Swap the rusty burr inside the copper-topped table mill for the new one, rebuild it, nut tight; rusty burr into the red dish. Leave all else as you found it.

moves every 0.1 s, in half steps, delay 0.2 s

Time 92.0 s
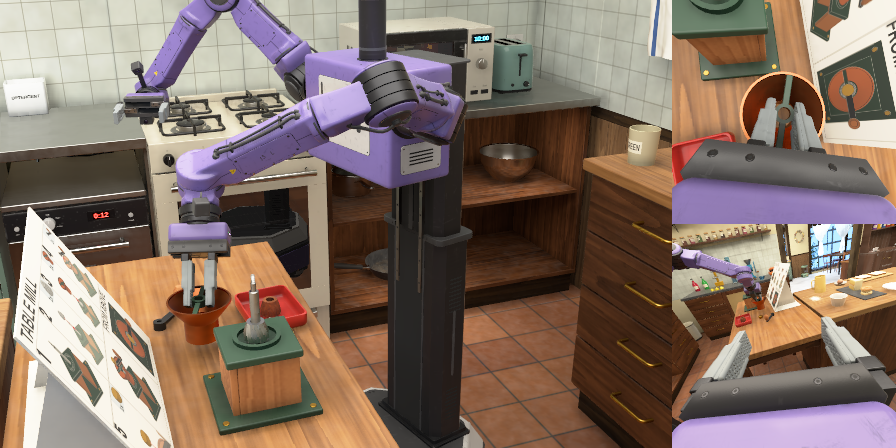C521 R382602691506507400400498494094e433535734 L441640524501581442400500499023e518563556

hold
L505472495500498500500
L509444491500496500500
L514408482
L519384477500494500500
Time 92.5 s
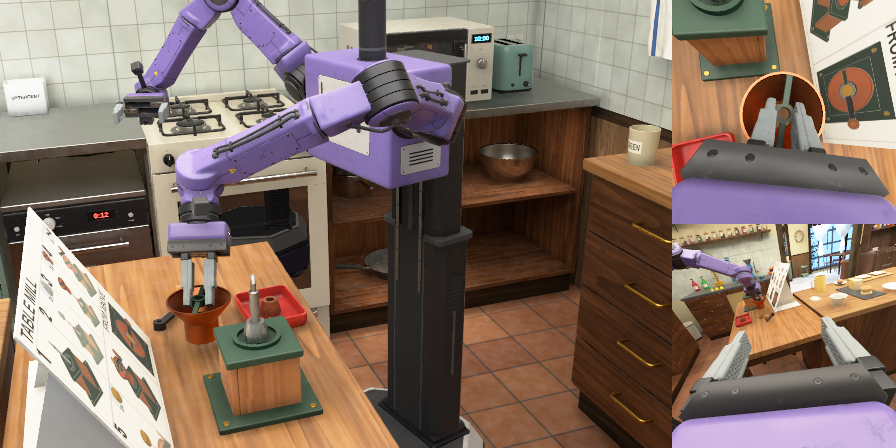C521 R382602691506507400400498494094e433535734 L441640523501581442400500499023e518563556

L523368475498494500500
L527362471498490500500
L533366460500484500500
L544376446500478500500
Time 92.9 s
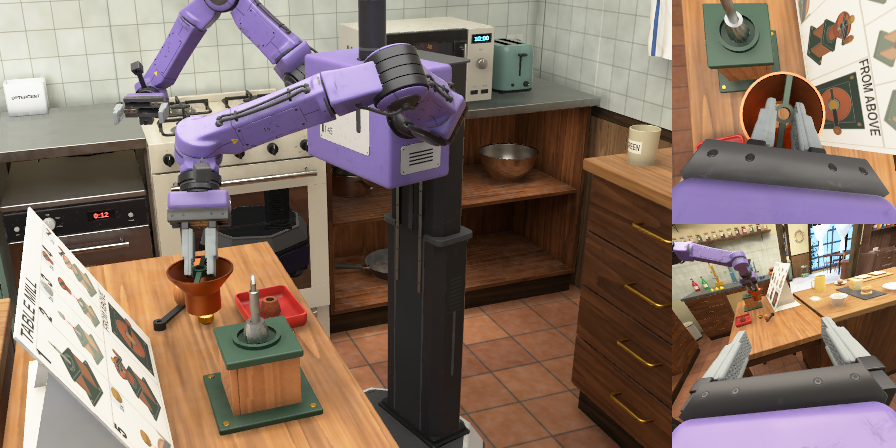C521 R382602691506507400400498494094e433535734 L444623520502581442400500496023e523556557

L560394428500470500500
L572414415500468500500
L581440401498470500500
L584468395498478500500
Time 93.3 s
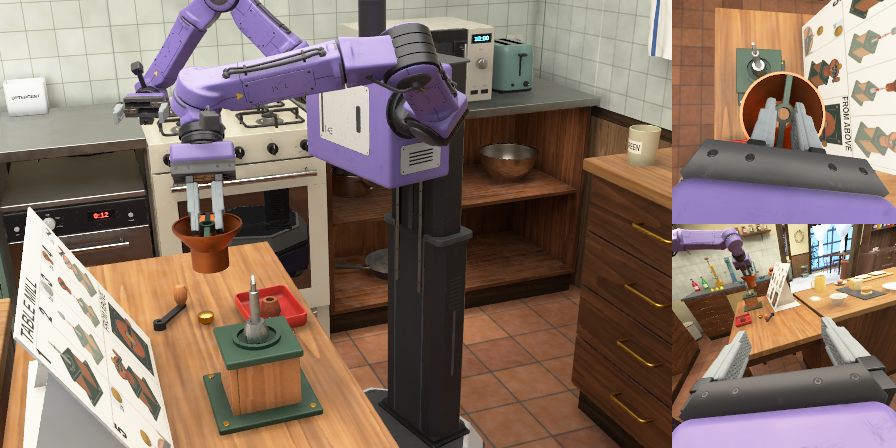C521 R382602691506507400400498494094e433535734 L450602512509581442401500485023e528549559

L573508406498486500500
L557542426
L535568455
L518580480
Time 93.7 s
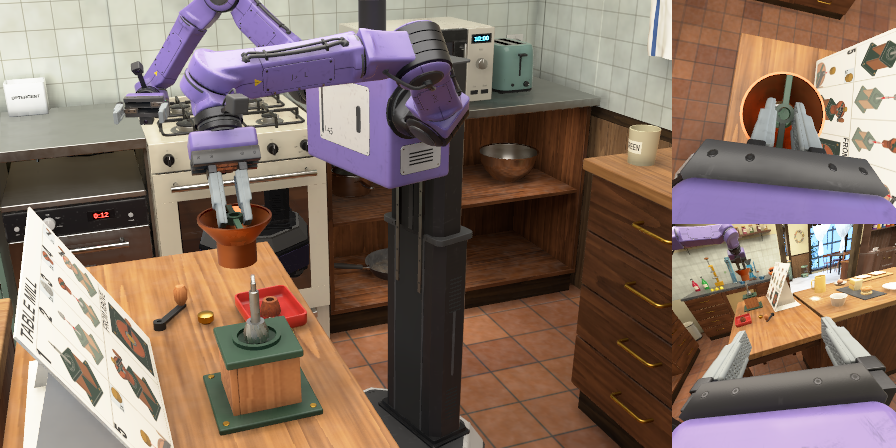C521 R382602691506507400400498494094e433535734 L463596496516581444404500471023e532549557

L505574495
L502564502
L500552502500500500500
L500546502
